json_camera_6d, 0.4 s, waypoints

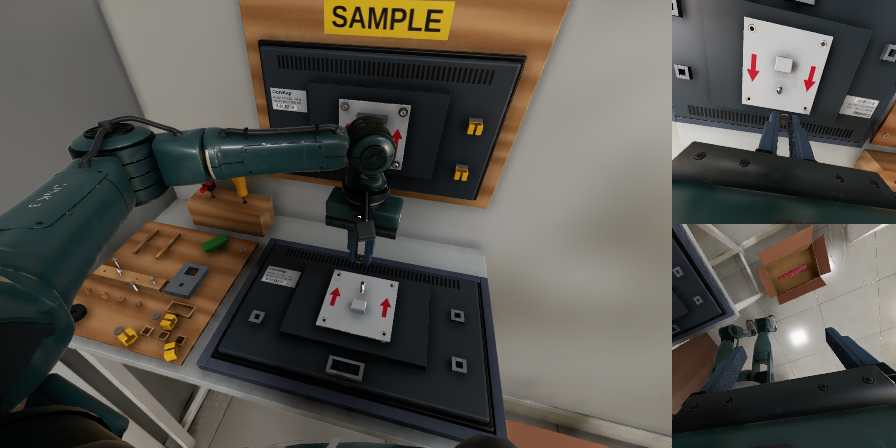R 409 137 167, 0 76 66, 91 26 -31, 110. L 43 54 555, 0 76 66, -95 -20 23, 14. Base. Head 24 41. Camera 531, 0 -75 -66
{"right": {"position": [0.409, 0.137, 0.167], "rotation": [0.408, -0.600, 0.688, 0.913, 0.264, -0.311], "gripper": 0.110}, "left": {"position": [0.043, 0.054, 0.555], "rotation": [-0.301, 0.625, -0.721, -0.954, -0.200, 0.225], "gripper": 0.014}, "base": [0.000, 0.000, 0.000], "head": [0.419, 0.720]}

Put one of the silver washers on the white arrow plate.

{"right": {"position": [0.409, 0.137, 0.167], "rotation": [0.408, -0.600, 0.688, 0.913, 0.265, -0.310], "gripper": 0.110}, "left": {"position": [0.101, 0.082, 0.556], "rotation": [-0.301, 0.625, -0.720, -0.954, -0.197, 0.228], "gripper": 0.013}, "base": [0.000, 0.000, 0.000], "head": [0.419, 0.720]}
